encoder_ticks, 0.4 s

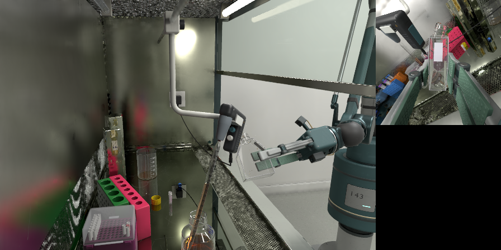R joints 6 21 153 -72 36 -64, 811 -258 176, 74 -65 -18, -59 -49 -64, 38. Torso joints 13. Camera 1542 -10 458, -79 -57 -23, -59 81 -1
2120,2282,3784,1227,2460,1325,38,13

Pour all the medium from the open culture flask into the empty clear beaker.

2057,2418,3838,1146,2551,1177,33,13
